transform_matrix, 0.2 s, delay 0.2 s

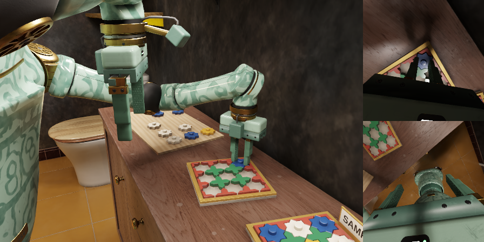R 412 3 1000, 0 0 -100, 0 -100 0, 110. L 638 256 787, -1 0 -100, 82 -57 -1, 25. Base. Camera 515 -450 1169, -4 93 -36, 100 4 -3
right matrix: 1.000 0.000 -0.001 0.412 0.000 -1.000 0.000 0.003 -0.001 0.000 -1.000 1.000; gripper: 0.110
left matrix: 0.570 0.821 -0.007 0.638 0.821 -0.570 0.001 0.256 -0.003 -0.007 -1.000 0.787; gripper: 0.025
base: 0.000 0.000 0.000

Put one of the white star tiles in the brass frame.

right matrix: 1.000 0.000 0.000 0.412 0.000 -1.000 0.000 0.003 0.000 0.000 -1.000 1.000
left matrix: 0.570 0.821 -0.006 0.635 0.821 -0.570 0.002 0.261 -0.002 -0.006 -1.000 0.810
